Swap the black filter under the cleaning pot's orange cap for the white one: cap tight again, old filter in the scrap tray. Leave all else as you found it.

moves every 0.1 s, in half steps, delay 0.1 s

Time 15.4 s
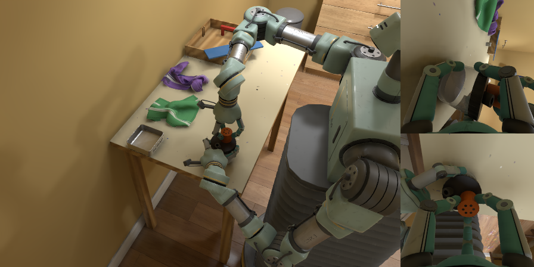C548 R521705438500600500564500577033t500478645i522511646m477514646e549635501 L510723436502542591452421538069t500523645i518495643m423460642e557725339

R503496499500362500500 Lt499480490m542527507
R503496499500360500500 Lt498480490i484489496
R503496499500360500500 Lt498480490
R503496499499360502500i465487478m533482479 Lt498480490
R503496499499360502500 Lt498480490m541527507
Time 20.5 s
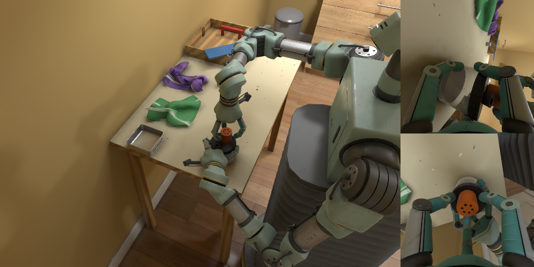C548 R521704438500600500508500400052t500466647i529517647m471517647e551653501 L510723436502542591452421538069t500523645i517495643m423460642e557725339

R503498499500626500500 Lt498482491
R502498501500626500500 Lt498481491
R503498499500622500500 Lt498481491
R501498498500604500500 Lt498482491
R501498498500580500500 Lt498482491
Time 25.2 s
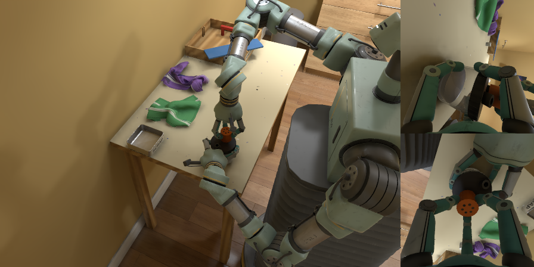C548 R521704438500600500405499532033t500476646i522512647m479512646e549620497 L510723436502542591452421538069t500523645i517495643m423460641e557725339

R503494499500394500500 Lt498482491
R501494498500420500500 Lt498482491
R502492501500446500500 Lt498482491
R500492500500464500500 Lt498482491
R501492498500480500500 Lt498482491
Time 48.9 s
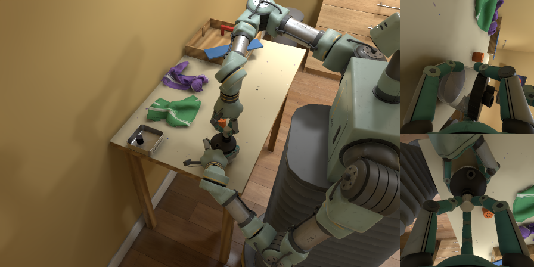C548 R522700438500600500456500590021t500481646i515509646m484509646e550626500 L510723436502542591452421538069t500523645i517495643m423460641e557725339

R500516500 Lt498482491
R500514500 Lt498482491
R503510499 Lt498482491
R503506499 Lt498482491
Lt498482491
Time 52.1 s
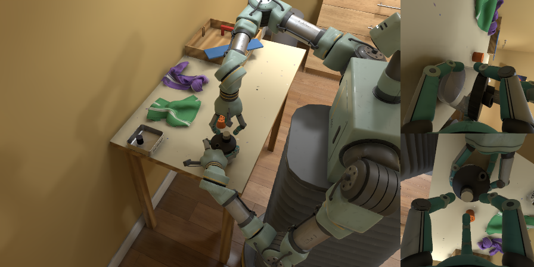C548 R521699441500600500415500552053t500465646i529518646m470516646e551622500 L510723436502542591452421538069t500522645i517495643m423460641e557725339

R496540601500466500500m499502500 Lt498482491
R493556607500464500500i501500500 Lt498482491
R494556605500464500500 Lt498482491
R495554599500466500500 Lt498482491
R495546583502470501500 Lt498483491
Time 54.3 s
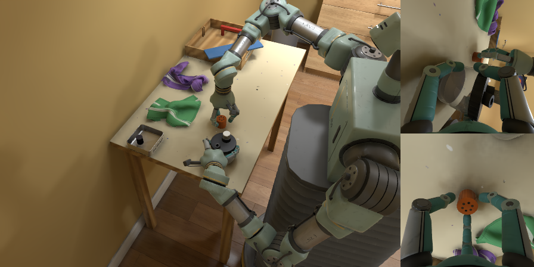C548 R520725475500600500401500515052t500466647i529517647m471517646e566635517 L510723436502542591452421538068t500522645i517495643m423460641e557725339

Lt498483492
Lt498483492
Lt498483492
Rt500508500i493496500m507496500 Lt498483492
R501496498500504500500t500512500i490494500m510495500 Lt498483492
Rt500512500i489494500m510494500 Lt498483492
Rt500512500i489494500m510494500 Lt498483492
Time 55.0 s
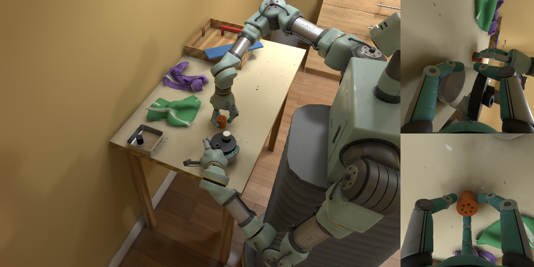C548 R520726475500600500401500516040t500473647i524514647m475514646e566635517 L510723436502542591452421538068t500522645i517495643m423460641e557725339

Rt500504498i495497497m505497498 Lt498483492
Rt500511494i486491491m515491492 Lt498483492
R503490499t500518490i477485485m523486486 Lt498483492
R501468498500498500500t500520490i476486486m524486486 Lt498483492
R501436498500496500500 Lt498483492
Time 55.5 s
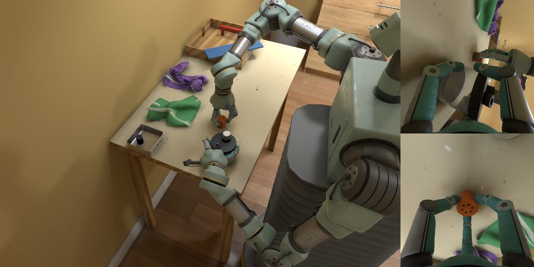C548 R520725475500600500401500517034t500476647i521512646m478513647e566635517 L510723436502542591452421538069t500522645i517495643m423460641e557725339

R501406498t500519491 Lt498483492
R502386495 Lt498483492
R502376486 Lt498483492
R502386470500494500500 Lt498483492
R504410458501484498500 Lt498483492
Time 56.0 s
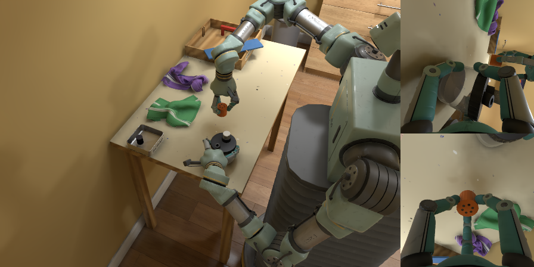C548 R520705474500600500401500515033t500476646i521513646m478513646e570623518 L510723436502542591452421538069t500522645i517495643m423460641e557725339

R505438450501472498500 Lt498483492
R504458447501462498500 Lt498483492
R503474444500458500500 Lt498483492
R505484441500456500500 Lt498483492
R506490434500456500500 Lt498483492
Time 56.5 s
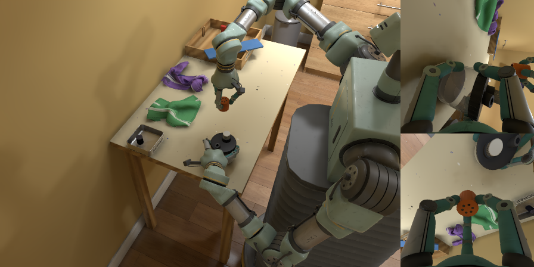C548 R520691464500600500400500494033t500476646i521513646m478513646e567614513 L510723436502542591452421538069t500522645i517495643m423460641e557725339

R505492430500454500500 Lt498483492
R506496428500454500500 Lt498483492
R507498426500454500500 Lt498483492
R508500429500456500500 Lt498483492
R506502434498458499500 Lt498483492
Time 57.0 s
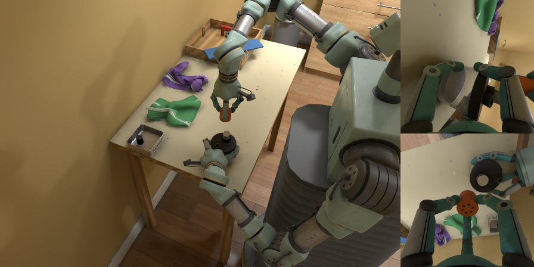C548 R521690448500600500409500459033t500476646i521513646m478513646e558611504 L510723436502542591452421538069t500522645i517495643m423460641e557725339

R506510448498466499500 Lt498483492
R503522464 Lt498483492
R502524481499492502500 Lt498483492
Lt498483492
R503504499 Lt498483492
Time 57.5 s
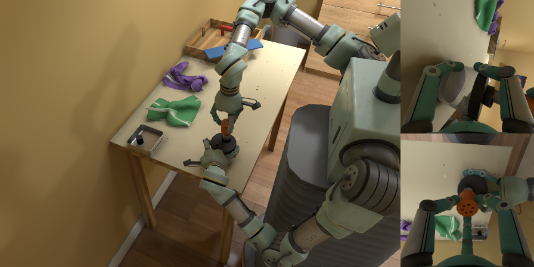C548 R522694438501600500420500440033t500476646i521513646m478513646e552613497 L510723436502542591452421538069t500522645i517495643m423460641e557725339

Lt498483492
Lt498483492
Lt498483492
R500508500 Lt498483492
R500524500 Lt498483492
R502536501 Lt498483492
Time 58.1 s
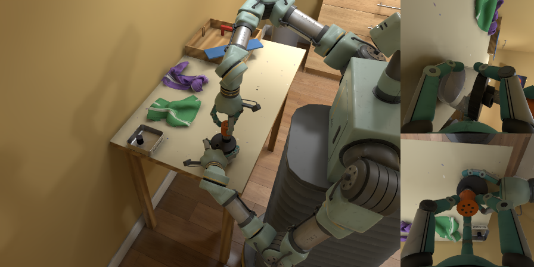C548 R522695438500600500420500440033t500476646i521513646m478513646e551613497 L510723436502542591452421538069t500522645i517495643m423460641e557725339

R502538501 Lt498483492
R503534499 Lt498483492
R501530498502498501500 Lt498483492
R501522498 Lt498483492
Lt498483492m539524508
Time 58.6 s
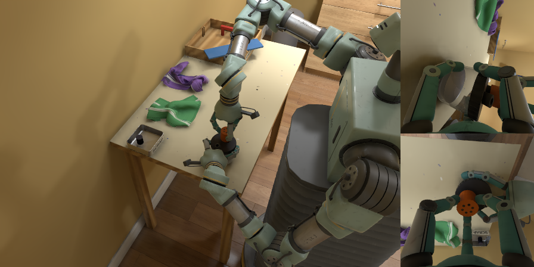C548 R522704438500600500420500439033t500476646i521513646m478513646e549619497 L510723436502542591452421538069t500522645i517495643m423460641e557725339

Lt498483492
R500504500 Lt498483492m539525508
Lt498483492
Ri477487488 Lt498483492
R500504500500506500500 Lt498483492
R500504500500518500500 Lt498483492
R500504500500538500500 Lt498483492
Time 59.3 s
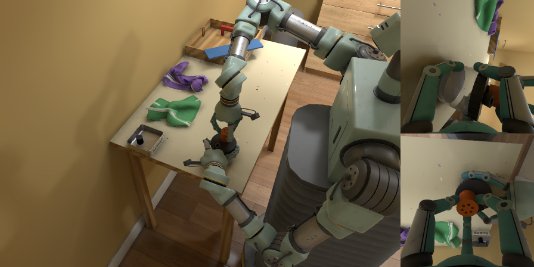C548 R522704438500600501419500441033t500476646i522512646m479512646e549619497 L510723436502542591452421538069t500522645i517495643m424459641e557725339

R500504500500560500500 Lt498483492
R500504500500586500500 Lt498483491
R501504498499610502500 Lt498483491
R499504497499628502500 Lt498483492
R498504499499638502500 Lt498483492
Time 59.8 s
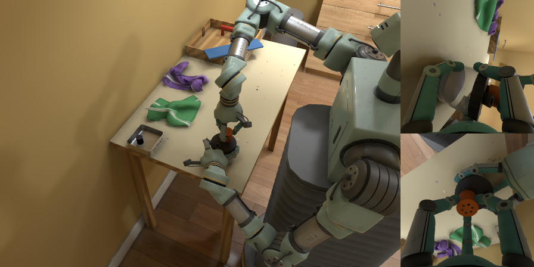C548 R522704438500600501400500496033t500476646i522512646m479513646e549622498 L510723436502542591452421538068t500522645i517495643m424459641e557725339

R498504499500642500500 Lt498483492
R498504499500642500500 Lt498483492
R498504499500642500500 Lt498483492
R498504499499642502500 Lt498483492
R498504499501642503500 Lt498483491
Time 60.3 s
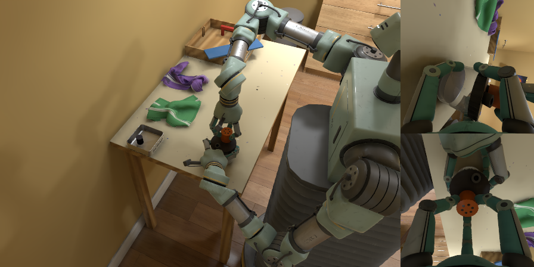C548 R522704438501600500449500586033t500476646i521512646m478513646e549628499 L510723436502542591452421538069t500522645i517495643m424459641e557725339

R499504502501640503500 Lt498483491
R499504502500640500500 Lt498483492m538526508
R499504502500640500500 Lt498483492
R499504502500642500500 Lt498483492
R499504502502642501500 Lt498483491
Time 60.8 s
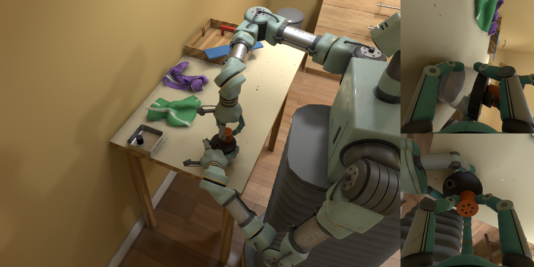C548 R521704438500600500552500585033t500476646i521512646m478513646e549636501 L510723436502542591452421538068t500522645i517495643m423459641e557725339

R501504503502642501500i477488488m523485486 Lt498483491
R501504503502642501500 Lt498483491
R502504501500642500500 Lt498483492
R502504501500642500500 Lt498483492
R502504501500640500500 Lt498483492
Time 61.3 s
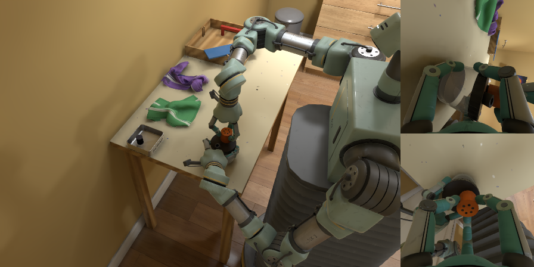C548 R521704438500600500600500493033t500476646i521513646m478513646e550644502 L510723436502542591452421538068t500522645i517495643m423459641e557725339

R502504501502640501500e502550495 Lt498483491
R502504501502640501500 Lt498483491
R502504501500642500500 Lt498483491
R503504499500642500500 Lt498483492
R503504499500642500500 Lt498483492
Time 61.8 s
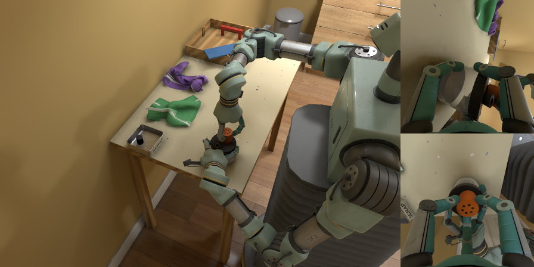C548 R522705438500600500541500409033t500476646i521513646m478513646e551654501 L510723436502542591452421538068t500522645i517495643m423459641e557725339

R503504499500642500500 Lt498483491
R503504499500642500500 Lt498483491
R501504498500640500500e506554483 Lt498483492
R501504498500640500500 Lt498483492
R501504498500628500500 Lt498483492
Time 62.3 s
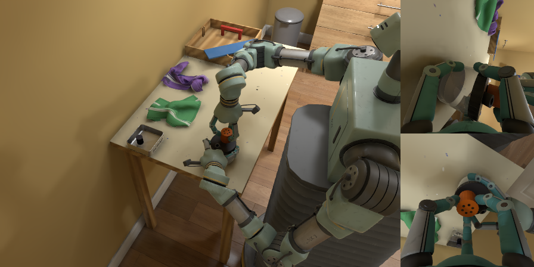C548 R522705438500600500439500421033t500476646i521513646m478512646e551664498 L510723436502542591452421538068t500522645i517495643m423459641e557725339

R500504500500604500500 Lt498483492
R500504500500570500500 Lt498483491
R500502500500538500500 Lt498483491
Lt498483491
Lt498483491
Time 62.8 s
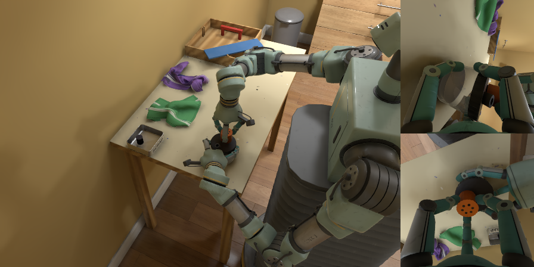C548 R522705438500600500404500471033t500476646i521513646m478512646e552671495 L510723436502542591452421538068t500522645i517495643m423459641e557725339

Lt498483492
Lt498483492
Rt500510496i488493495m512493495 Lt498483492
R500504500502496501500t500499500i499500500m501500500 Lt498483491
R500500500502488501500t500499500i501501500m499501500 Lt498483491
R500496500500474500500t500498500i502501500m498501500e497482507 Lt498483491
R500494500500452500500t500497500i503502500m497502500 Lt498483492
R499494502500428500500t500494500i506503500m495503500e496456518 Lt498483492
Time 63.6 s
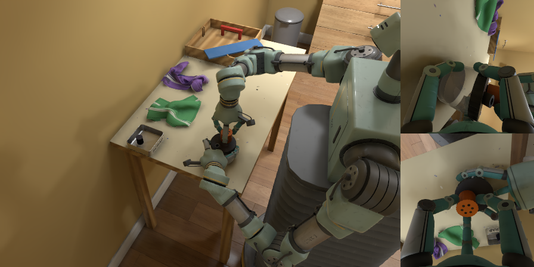C548 R522705438500600501406500465038t500473646i523514646m476513646e552670496 L510723436502542591452421538068t500522645i517495643m423460641e557725339

R502496501500404500500t500494500 Lt498483492
R502496501500388500500 Lt498483492
R503498499500380500500 Lt498483492
R503498499500376500500 Lt498483492
R503498499501374498500 Lt498483491
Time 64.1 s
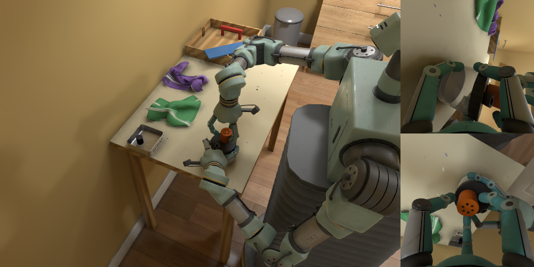C548 R521704438500600501453500412050t500467646i529517646m471516646e551660499 L510723436502542591452421538068t500522645i517495643m423460641e557725339

R503498499501374498500 Lt498483491
R502496501498374499500 Lt498483492
R502496501498374499500 Lt498483492
R502496501500374500500 Lt498483492
R501498498500374500500 Lt498483492
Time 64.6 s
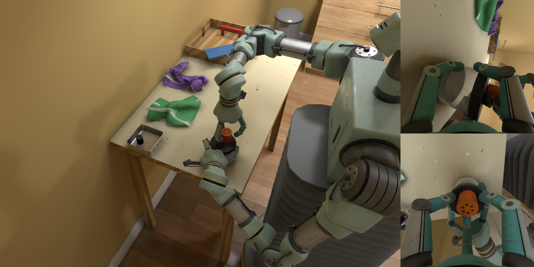C548 R521704438500600500548500412051t500466646i529517646m471516646e550650501 L510723436502542591452421538068t500522645i517495643m423460641e557725339

R501498498500374500500 Lt498483492
R501498498500374500500 Lt498483492m539525508
R503498499500374500500 Lt498483492
R503498499500374500500 Lt498483492
R503498499500374500500 Lt498483492
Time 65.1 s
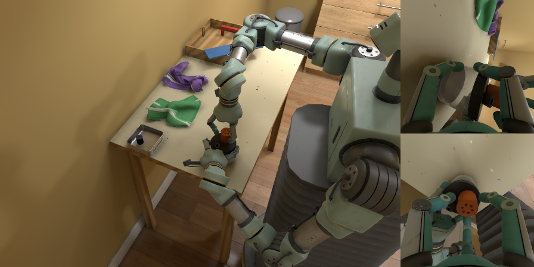C548 R521704438500600500600500491051t500466646i529517646m471516646e550641501 L510723436502542591452421538068t500522645i517495643m423460641e557725339

R500496500500374500500 Lt498483492
R502498501500374500500 Lt498483492
R502498501500374500500 Lt498483492
R503498499500374500500 Lt498483492
R501496498500374500500 Lt498483491
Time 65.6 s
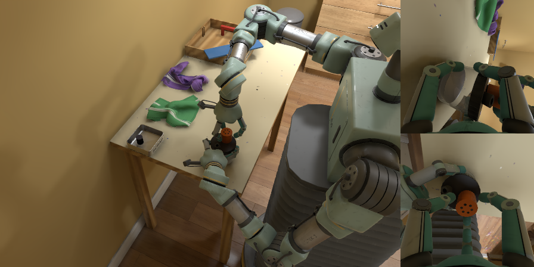C548 R522705438500600500563500578051t500466646i529517646m471516646e549633501 L510723436502542591452421538068t500522645i517495643m423460641e557725339

R503498499501374498500 Lt498483492
R502498501501374498500 Lt498483492
R502498501500374500500 Lt498483492
R501498498500374500500 Lt498483492
R501496498500374500500 Lt498483492
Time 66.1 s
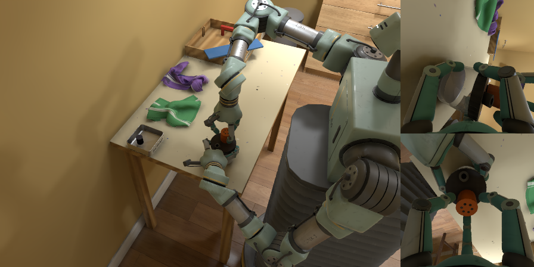C548 R521704438500600501470500595051t500466646i529517646m471516646e549626499 L510723436502542591452421538068t500522645i517495643m423460641e557725339

R501498498500374500500 Lt498483492
R502498501500374500500 Lt498483492
R503498499500374500500 Lt498483492
R503498499501374498500 Lt498483491
R501498498501374498500 Lt498483491
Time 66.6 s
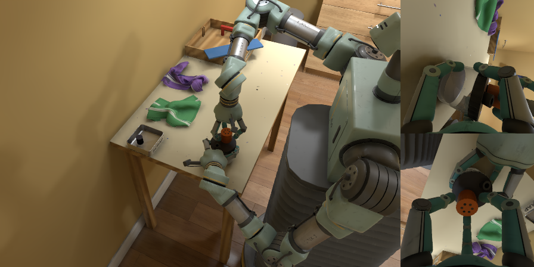C548 R521704438500600500404500528051t500466646i529517646m471516646e549620497 L510723436502542591452421538068t500522645i517495643m423460641e557725339

R502498501501384498500 Lt498483492
R502496501500404500500 Lt498483492
R502498501500434500500 Lt498483492
R501498498500466500500 Lt498483492
Lt498483492
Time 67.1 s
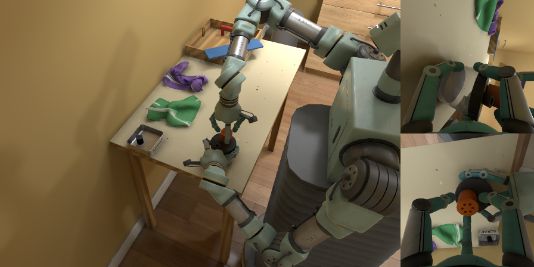C548 R521704438500600501414500449051t500466646i529517646m471516646e549616495 L510723436502542591452421538068t500522645i517495643m423460641e557725339

Lt498483492
Lt498483492
Lt498483492
Rt500508500i493496500m506497500 Lt498483492
R503498499500504500500t500511500i490494500m509495500 Lt498483492
Rt500512500i490494500m509495500 Lt498483492
Rt500503500i496497500m510495500 Lt498483492
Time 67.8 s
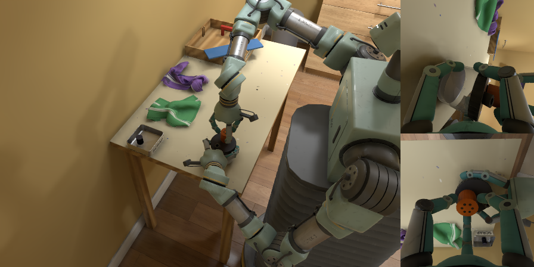C548 R521704438500600501416501445040t500473647i524514647m475514646e549616495 L510723436502542591452421538068t500522645i517495643m423460641e557725339

R502498501500508500500t500506497i493496496m506497497 Lt498483492
R502498501500518500500t500516492i480488489m518490490 Lt498483492
R503498499500536500500t500526487i469482480m528484481 Lt498483492
R503498499499558502500t500527486i467481478m530482480 Lt498483492
R503498499499582502500 Lt498483492
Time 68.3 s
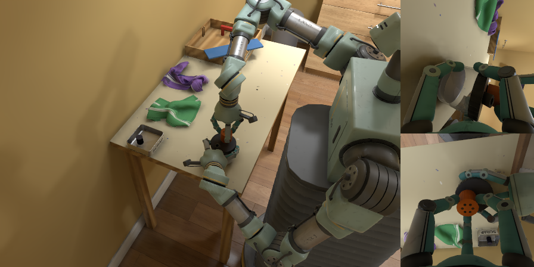C548 R522705438500600501411501455035t500475646i523513646m479513646e549616495 L510723436502542591452421538068t500522645i517495643m423460641e557725339

R502496501499604502500t500525487 Lt498483492
R502496501500618500500 Lt498483492
R502498501500624500500 Lt498483492
R501498498500626500500e500532511 Lt498483492
R503498499500626500500 Lt498483492
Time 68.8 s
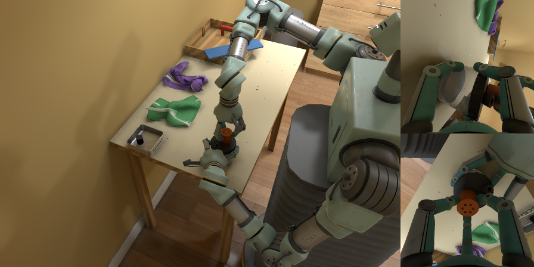C548 R522705438500600500405500531034t500476646i522513646m479512646e549620497 L510723436502542591452421538068t500522645i517495643m423460641e557725339

R502498501500626500500 Lt498483492
R502498501502626501500 Lt498483492
R500496500502626501500 Lt498483492
R501496498502626501500 Lt498483492
R502496501499626502500 Lt498483492
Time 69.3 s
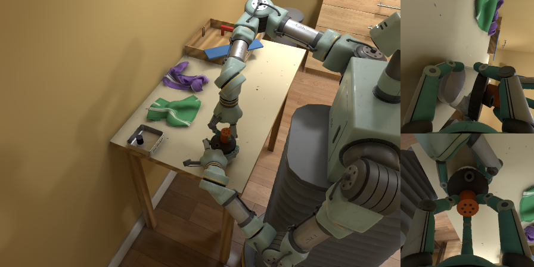C548 R522705438501600501473500596034t500476646i522513646m479512646e549627499 L510723436502542591452421538068t500522645i517495643m423460641e557725339

R502498501499626502500 Lt498483492
R502498501499626502500 Lt498483492
R503496499500626500500 Lt498483492
R502496501502626501500 Lt498483492m539524508
R502496501502626501500 Lt498483492
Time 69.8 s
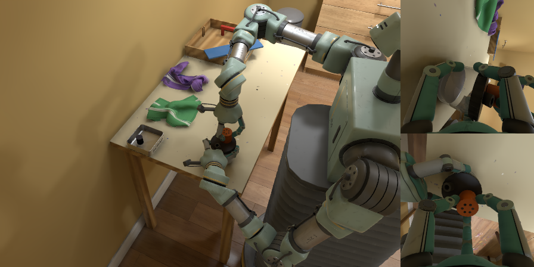C548 R522705438500600500565500576034t500476646i522513646m478512646e549634501 L510723436502542591452421538068t500522645i517495643m423460641e557725339

R502498501500626500500 Lt498483492
R503496499499626502500 Lt498483492
R502496501500624500500 Lt498483492
R503496499502624501500 Lt498483492
R503496499502626501500 Lt498483492
